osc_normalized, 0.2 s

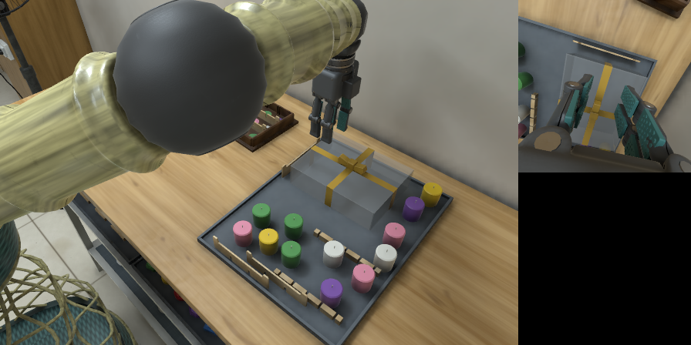R 821 -289 139, -1 0 -100, 98 20 -1, 44. Base. Camera 307 -778 675, 40 60 -69, 81 -58 -3

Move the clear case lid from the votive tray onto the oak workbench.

[0.039, -0.241, -0.051, 0.010, 0.002, 0.010, 0.21, 0.000, 0.000, 0.000]
